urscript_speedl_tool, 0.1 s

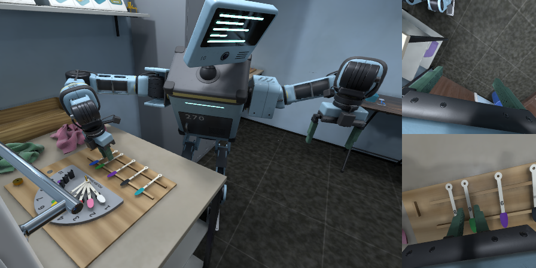R -338 502 652, 11 98 18, 85 0 -53, 22. L 431 317 547, 0 100 0, 98 0 -17, 110. Base. Camera 548, 3 50 87, 100 -7 0

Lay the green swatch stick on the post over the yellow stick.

speedl(in_tool([-0.003, 0.000, 0.020, 0.00, 0.00, 0.00]), a=5) # right
rq_move(205) # right
speedl(in_tool([0.000, 0.000, 0.000, 0.00, 0.00, 0.00]), a=5) # left
rq_move(0) # left
set_base([0.000, 0.000, 0.00])
